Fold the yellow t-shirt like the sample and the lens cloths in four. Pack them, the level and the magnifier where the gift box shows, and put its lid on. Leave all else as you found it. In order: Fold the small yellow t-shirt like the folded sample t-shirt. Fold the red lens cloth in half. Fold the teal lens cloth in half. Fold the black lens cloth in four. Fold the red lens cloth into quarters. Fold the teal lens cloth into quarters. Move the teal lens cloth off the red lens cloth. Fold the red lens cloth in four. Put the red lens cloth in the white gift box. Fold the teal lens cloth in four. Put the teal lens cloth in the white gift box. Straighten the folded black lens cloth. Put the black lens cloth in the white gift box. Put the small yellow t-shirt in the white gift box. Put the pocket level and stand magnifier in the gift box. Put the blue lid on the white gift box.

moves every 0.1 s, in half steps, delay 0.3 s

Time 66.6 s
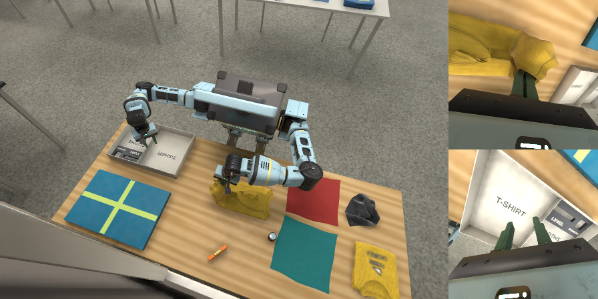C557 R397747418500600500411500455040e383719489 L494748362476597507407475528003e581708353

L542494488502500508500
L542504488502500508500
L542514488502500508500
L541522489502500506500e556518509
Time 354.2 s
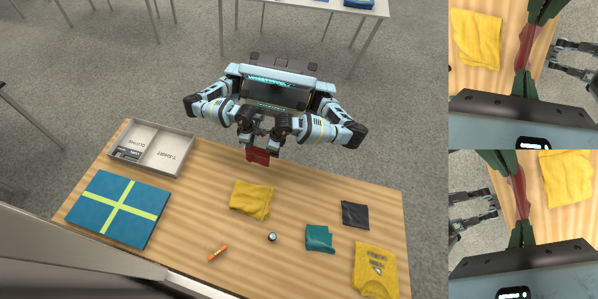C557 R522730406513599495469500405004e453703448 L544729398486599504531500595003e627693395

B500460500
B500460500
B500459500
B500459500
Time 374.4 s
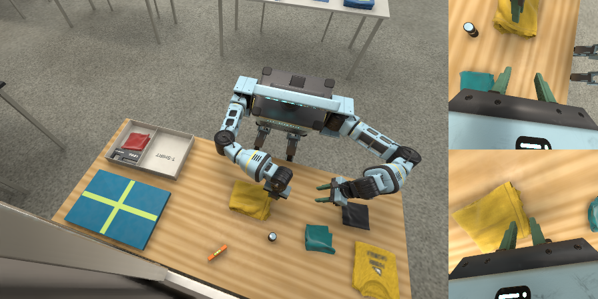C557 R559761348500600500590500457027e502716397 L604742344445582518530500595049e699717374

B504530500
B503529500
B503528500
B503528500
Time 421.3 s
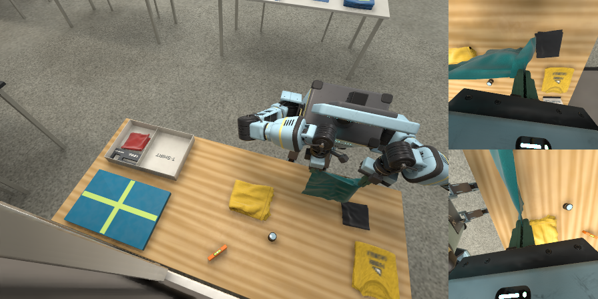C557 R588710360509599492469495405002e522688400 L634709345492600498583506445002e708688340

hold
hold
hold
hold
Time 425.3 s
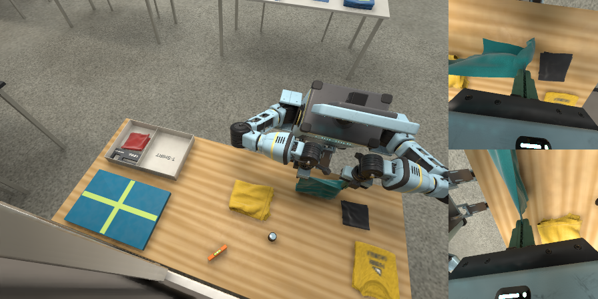C557 R584740367508599508469510405002e515704401 L631739354497600507591506459002e707699336

R487536464506500498500 L489538466504500499500e496520495
R489536464506500498500 L489536466504500499500e494518495
R489534466506502498500 L489536466504500499500e488518495
R489534464506502498500 L489534464
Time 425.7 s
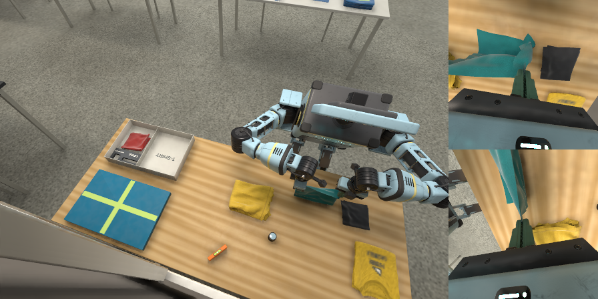C557 R581748359509599512470515406002e515709398 L628747346498600510591506459002e705705334

R488534462506500498500 L489534464504500499500
R489534464506500498500 L489534464
R487534464506500498500 L489534464503500497500
R487534464506500498500e513512488 L489534464
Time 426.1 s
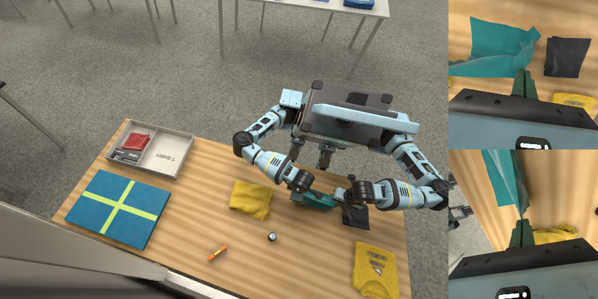C557 R579757350511598518469521407002e518715394 L625756337499599513591506459002e702711333

R488534462506500498500 L489536464504500499500
R488534462506500498500 L491534463
R489534464506500498500 L490534461504500499500
R487534464504500499500 L488534462
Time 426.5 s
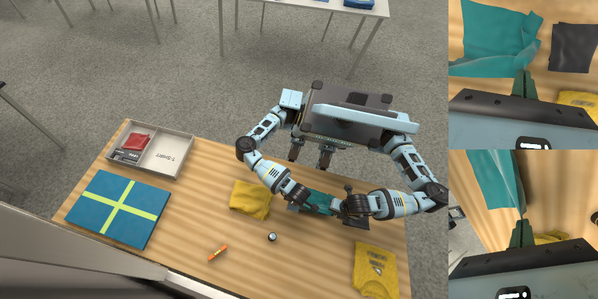C557 R576764342513597523470525408002e522719390 L622763329500599516591506459002e698716332

R486534462504500499500 L486534462502500499500e477512501
R488532462504500499500 L487534464502500499500
R488532462504500499500 L489534464501500497500
R487534464504500499500 L489534464501500497500
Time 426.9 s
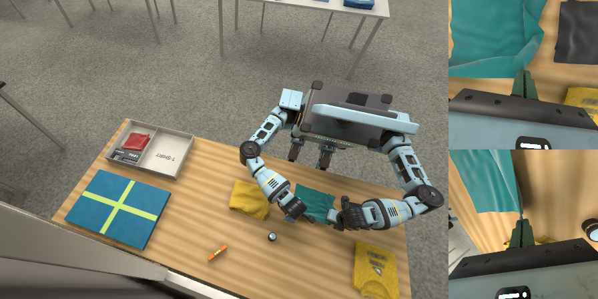C557 R574771335514595526470529409002e526722387 L620770322501598519591507459002e695719332

R489526470504500499500 L490526469502500499500
R493518479 L495518478
R499510490 L499510490
hold
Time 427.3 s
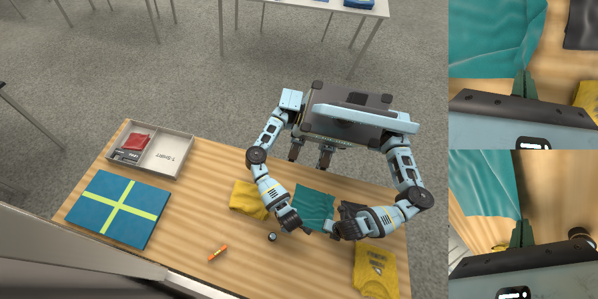C557 R571779326515594530471534410002e535726381 L617778313502598521591507459002e686724332

hold
hold
hold
L500500500496496501514
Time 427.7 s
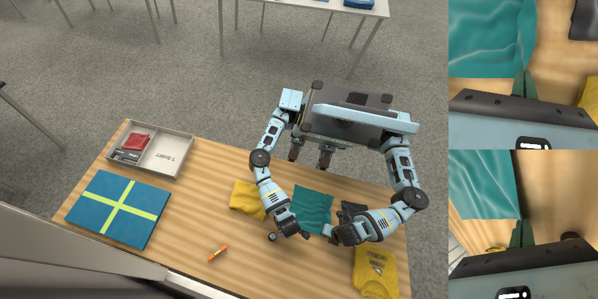C557 R570781324515594531471534411002e536727380 L617780311502598521591507459002e686724332

L502502499490494503500
L510506499486492502500
R500500500 L516508497485492500500
L524506495487492498500
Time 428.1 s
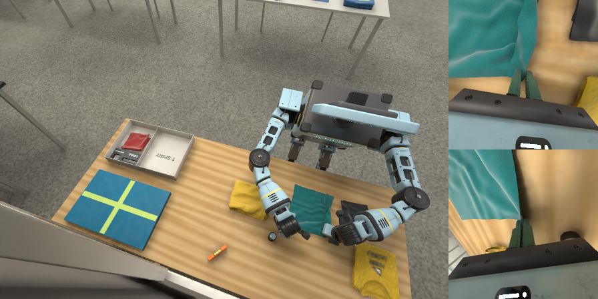C557 R570780324515594531471534411002e536727380 L617780311500598518592507461016e688724332

L528504495489494497500e531488499
L530502495489494497500
L530500495491496499504
L530498495494498500500
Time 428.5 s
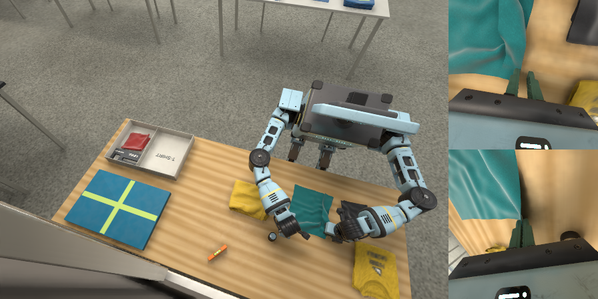C557 R570781324515594531471534411002e536727380 L622781310500600507594502466016e694723332

L530500495496500499500
R500500500502500499500 L529500493496500501497
L527498494496498501500
L522490497498494501500
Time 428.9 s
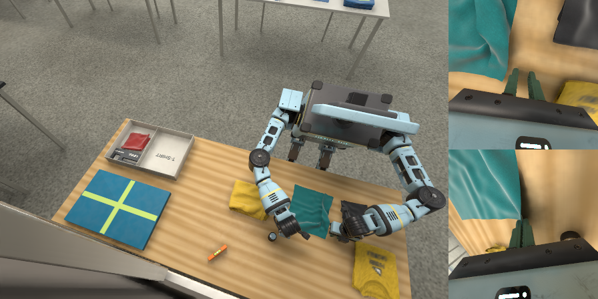C557 R570780324515594531471534411002e536727380 L628781309501600502595500468020e700722332

L516480499498490501505
L511474501500490500500
L511474503500488500505
L507474508500484500500e507478502
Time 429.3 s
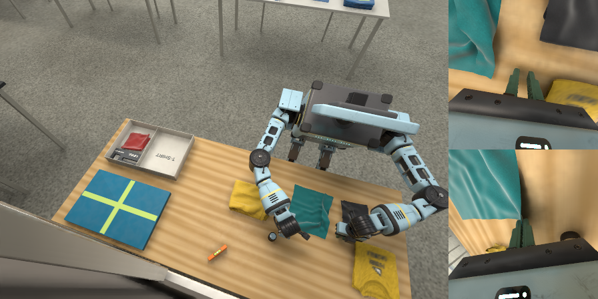C557 R570780324516594531471535411002e536727380 L633780308500600500596500471017e706721332

L501476516500482500500e503480501
L498478520500482500500
L498480520502480499504
L497478518500480500500
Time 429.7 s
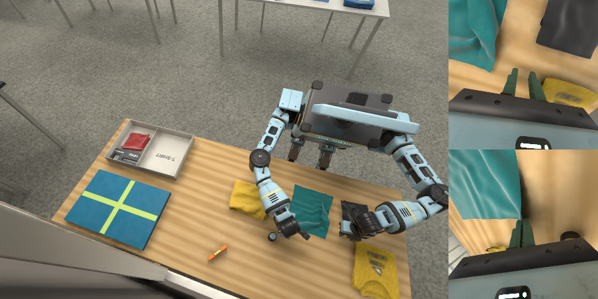C557 R570780324515594531471535411002e536727380 L635774309500600499598500482023e709718333

L498478520499482498500
L500482515499486498500
L499488511500490500500
L500494506
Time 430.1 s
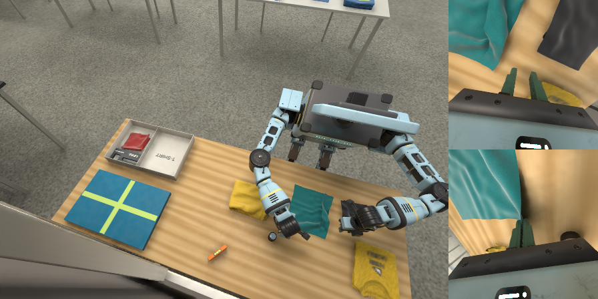C557 R570780324515594531471535411002e536727380 L634769313500600500600500496027e709715333

hold
hold
L499500498500498500500
hold
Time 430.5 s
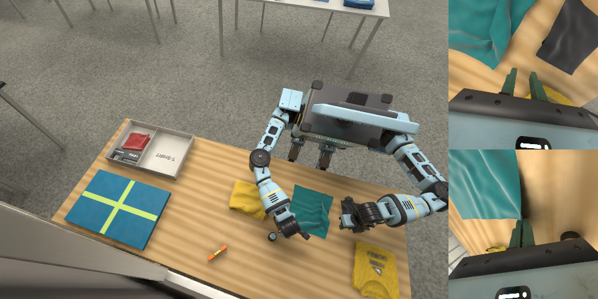C557 R570780324515594531471535411002e536727380 L634767316500600499600500502027e709714333

L500500500
R500500500500500500515 L501500502500500500504
R499500498499498504509 L499500503500494500500
R499500496499498509520 L497500503503486501507
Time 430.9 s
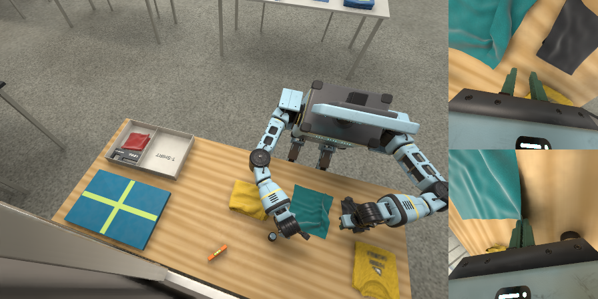C557 R570780324515594531471535411002e536727380 L634767315500600499600500503027e709714333

R498500494497498509500 L492500507503476501500
R498500492492498507508 L488500510500468500506
R496500489489500505500 L488500514499466498500e494492500
R494500487489500504500e491490505 L489500518500468500507e495490497
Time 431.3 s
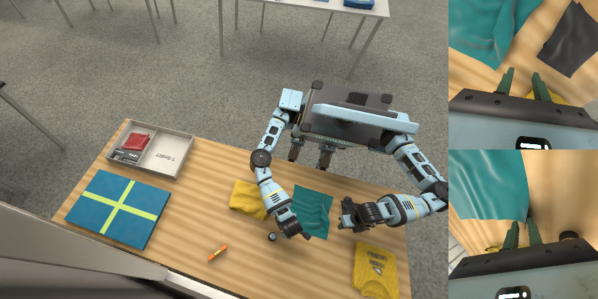C557 R570780323510595530470532410023e537726380 L633767316500600501599500514038e709714333

R496500487489500504500 L489500518500468500500e494494500
R496496487489500504504 L491500518500466500508e494494500
R497492490486500502500 L487504519501466502500
R498482492485502500500 L483504518501466504508
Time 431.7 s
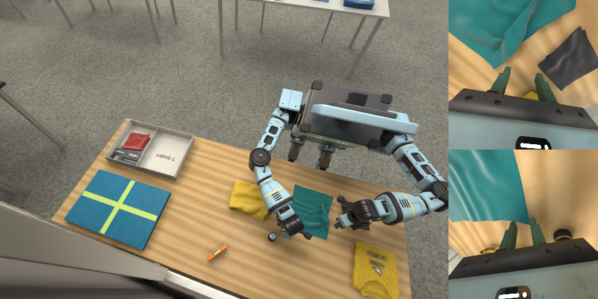C557 R569780321507597523470524408027e536725380 L631767319500600500594500535051e708713333

R500478494485502500500 L481506519503468503500
R501476497484500501505 L481506519503468503511
R508476512487500504500 L477506522503466503500
R515478527490500507503 L472504525503466503510
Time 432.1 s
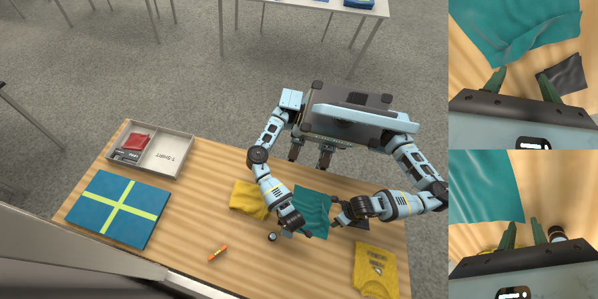C557 R568777319506599511469513406031e532722383 L627768324498600501579501561067e706713333

R516480533492500507500 L473504527503468503500
R515482533494500506500 L474506525501470504504e483496499
R518492536495500504500 L479508519501476504500e487494500
R519504540 L482506516503482503503
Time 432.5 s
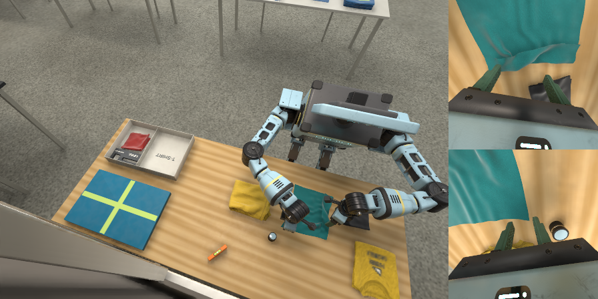C557 R571772323502600502469503405039e527719386 L622769329495600503561501579088e702714332

R521510540 L483506514503484501500
R521510540e488498510 L483508514503486501504
R519510542 L485508511503486501500
R519510540 L485506513503486501504
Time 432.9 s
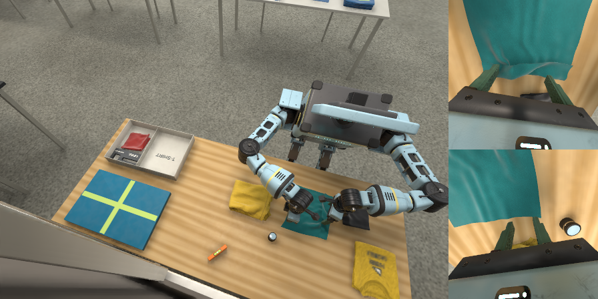C557 R574772331500600499469499405039e524719389 L618770333492600503549501587095e700713332

R521510540 L485508513501486502500
R520510538 L485508513501486502500
R514508531 L488506510503488501500
R510506524 L492504507503492501500
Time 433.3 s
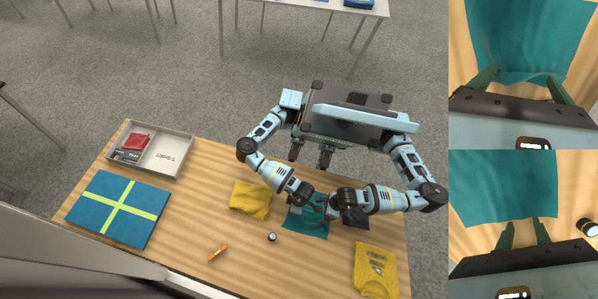C557 R579774340500600499469499405039e521719391 L615772336491600504539500592103e697714332

R506502513 L495502504500496500500
L498500501500498500504
L500498500500500500500
hold
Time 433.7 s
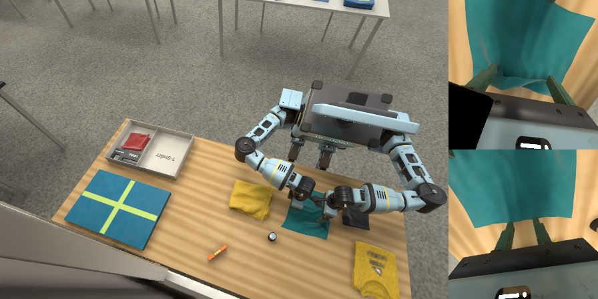C557 R582776346500600499469500405039e520720392 L612773337490599504532499595103e695715332

L500500500500500500497
hold
hold
R503510503 L498512501
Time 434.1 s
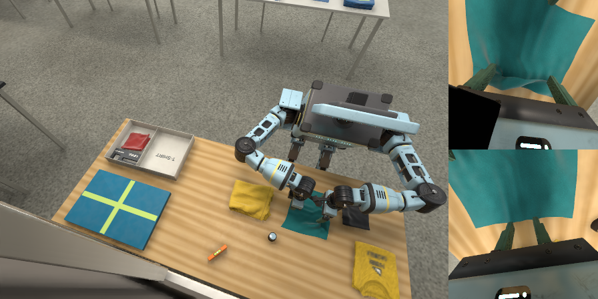C557 R582776346500600500469500405039e520720392 L612773338490599504532500595107e695715332

R508518506501500502500 L496522501498500501500
R508522506 L494528500
R506520505 L494526500
R503514503 L498516501
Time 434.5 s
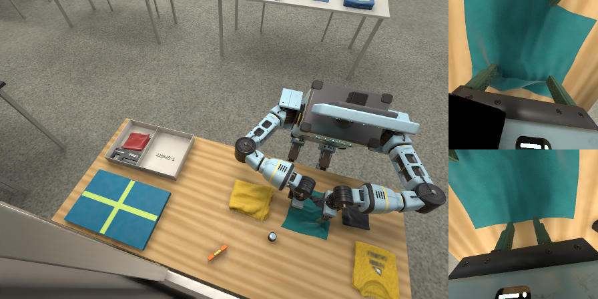C557 R582777346500600500469500405039e520720392 L612775338490599504531500595104e695716332

L500504500
hold
hold
R500508500 L500508500
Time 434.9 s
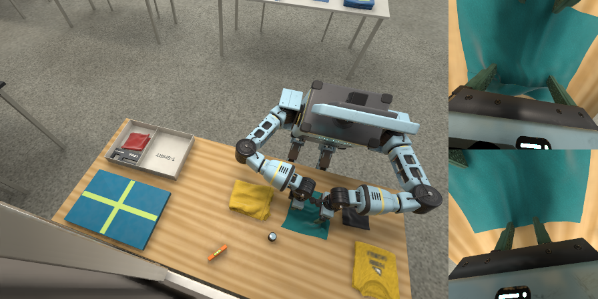C557 R584781347499600500469500405039e520723391 L611779338490599503531500595104e694718332

R500516500e500502500 L500516500499500498500
R500522500502500499500e500504500 L500518500
R499518498 L500516500
R500512500 L501510502
hold
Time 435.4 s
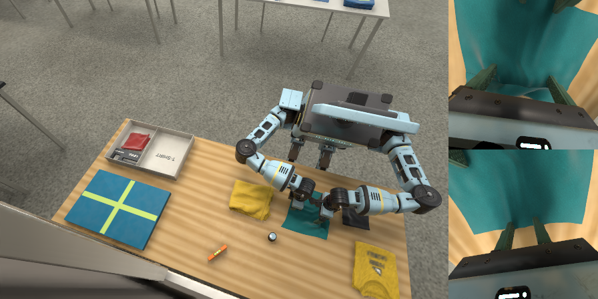C557 R584783347499600500469500405039e521723391 L611781338490600503531500595104e693719332

L500502500
hold
hold
hold
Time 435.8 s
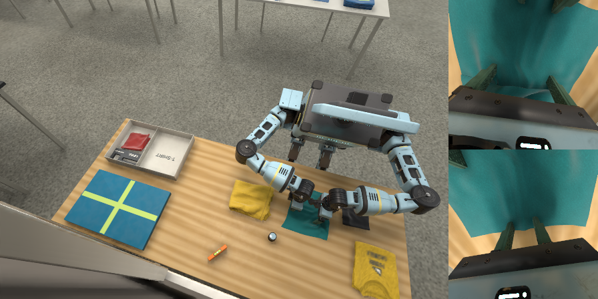C557 R584784347500600500469500405039e521724391 L611783338490600503531500595104e693720332

R500504500500500500492
hold
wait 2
R501504502502500499493
hold
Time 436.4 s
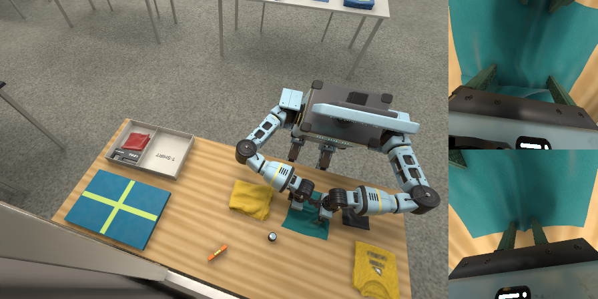C557 R584784347500600500469500405031e521724391 L611783338490600503531501595104e693720332

R498504501
hold
hold
R500504500500500500494
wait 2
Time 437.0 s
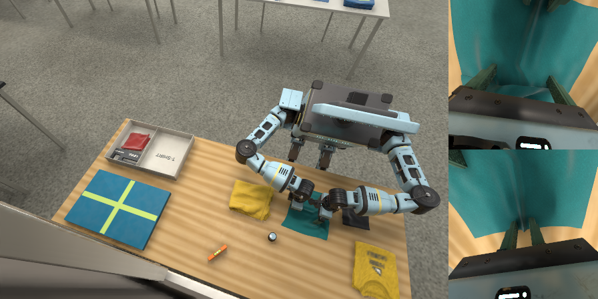C557 R584784347500600500469500405024e521724391 L611783338490600503531501595104e693720332

hold
R501504502500500500493
hold
hold
hold
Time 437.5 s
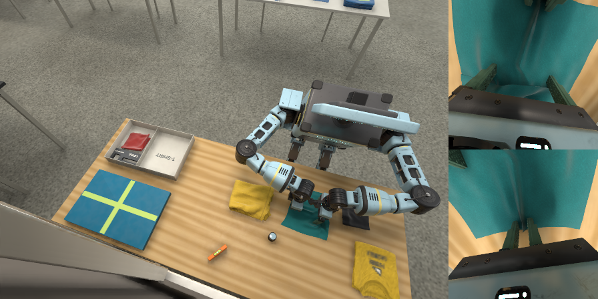C557 R584784347500600500469500405018e521724391 L611783338490600503531500595104e693720332

R498504501502500499495
hold
R498504501500500500503
R501504502500500500495
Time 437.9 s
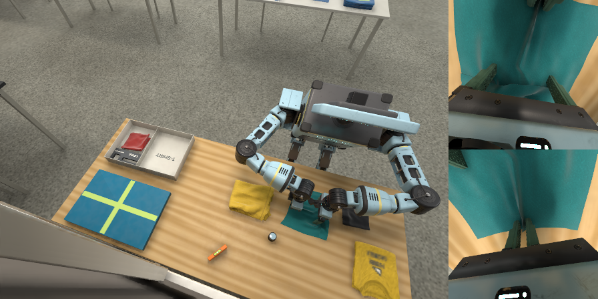C557 R584784347500600500469500405006e521724391 L611783338490600503531500595104e693720332

hold
hold
R498504501
hold
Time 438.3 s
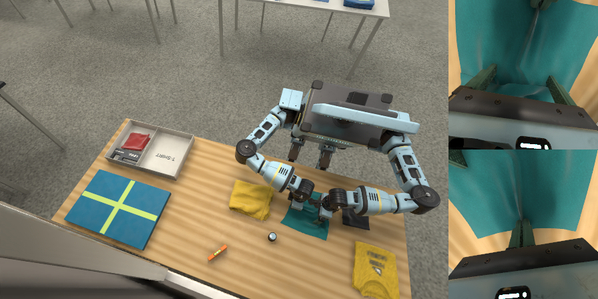C557 R584784347500600500469500405002e520724391 L611783338490600503531500595104e693720332

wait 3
R498498501 L506500498
R496494501 L511498496
R494494502 L520498492
R492496502 L526498490499500498500
R492496502 L529498491499500496500e519490500
R492498502 L529500491499500496500e517490501
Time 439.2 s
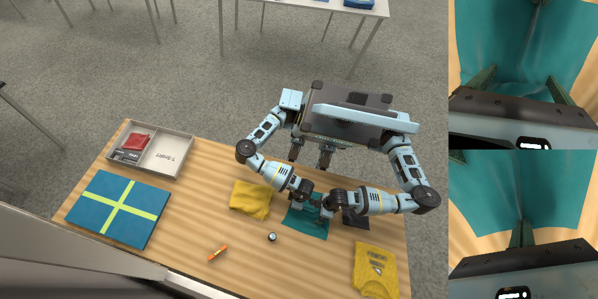C557 R583784347500600500469500405002e520724392 L613783337490600503531500595104e696720332

R490500503 L529500491
R490500503 L529500491499500496500
R493500504 L529500491
R492500502 L529500491
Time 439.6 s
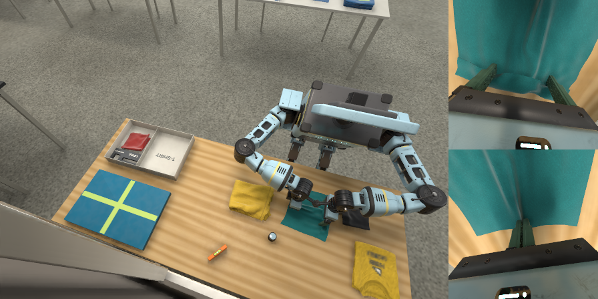C557 R582783348500600500469500405002e519724393 L618782335492600502531500595104e699719332

R490500503 L529500491499500498500
R490500503 L529500491499500496500
R492500502 L528500489
R492500502 L529500491501500496495
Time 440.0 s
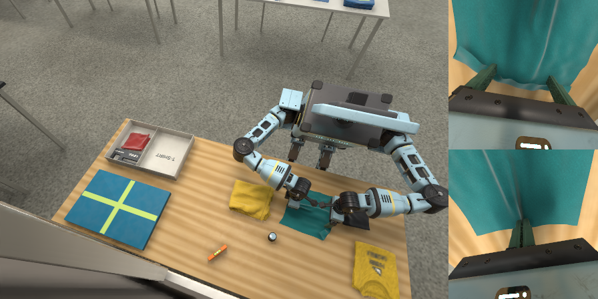C557 R580783349500600500469500405002e518723394 L625782333494600501531500595104e705719332

R492500502 L525494492
R494500502 L519488494499500496490
L513480496e505480503
L508474498499500496485
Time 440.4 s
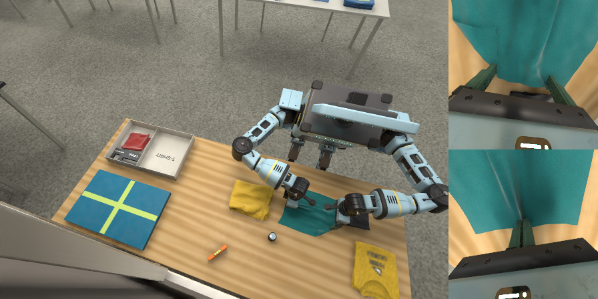C557 R578783349500600500469500405002e516724396 L632782331497600501531500595099e711718333

L503472497499500496500
L498472501499500496481
L494472502
L490474503500500500486
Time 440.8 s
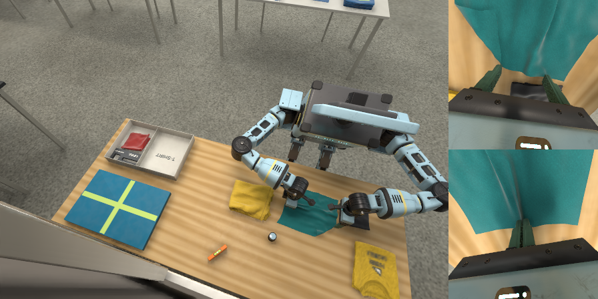C557 R577783349500600500469500405002e516724396 L634778330499600500531500595078e712715333

L490480503
L494486502
L498492501
hold
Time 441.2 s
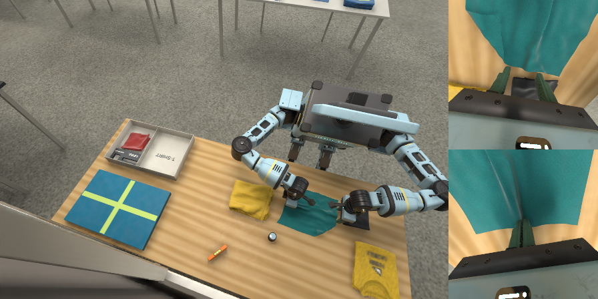C557 R577783349500600500469500405002e516724396 L633772330500600500531500595049e710712333

hold
hold
L489504499500500500495
L474510498501500502483
L461516497501500504500
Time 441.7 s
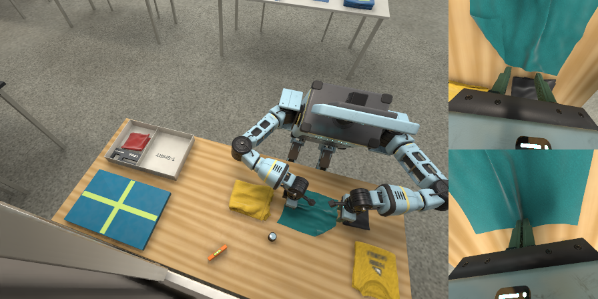C557 R577783349500600500469500405002e516724396 L632770331500600500531500595049e709711333

L453520496502500506487
L448524495502500506500
L448524495502500506494e457510497
L452528494
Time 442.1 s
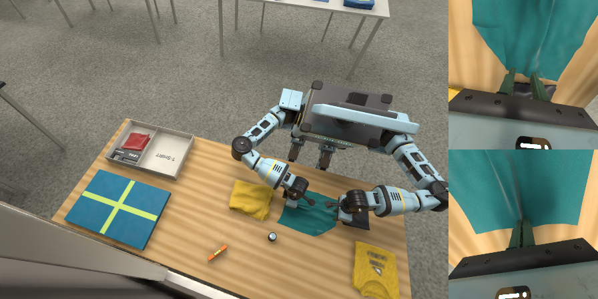C557 R577783349500600500469500405002e516724396 L626773330498600501531500595025e703714332

L458530492
L469528495
L482522497
L493514498
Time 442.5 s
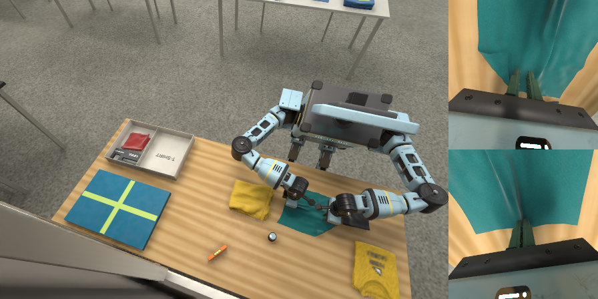C557 R577783349500600500469500405002e516724396 L615778329496600502531500595015e693717332

L499504498498500501503
L502500499500500500497
L500500500500500500500
L500500500
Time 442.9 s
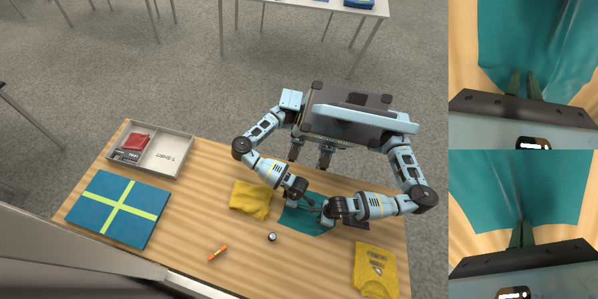C557 R577783349500600500469500405002e516724396 L612782328495600502531500595016e691719332

hold
hold
L501500491
L505500482500500500505
L506500473
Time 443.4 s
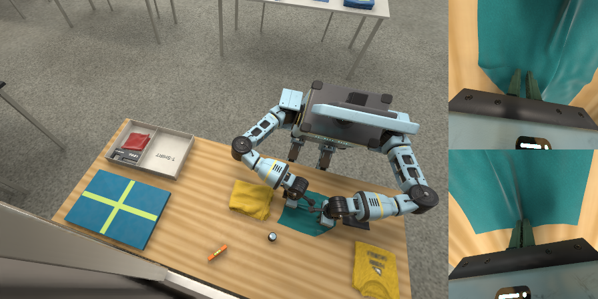C557 R577783349500600500469500405002e516724396 L612782328495600501532500595012e691719332

L508500466500500500497
L510500464499500498500
L511500463499500496500
L511500463499500496500
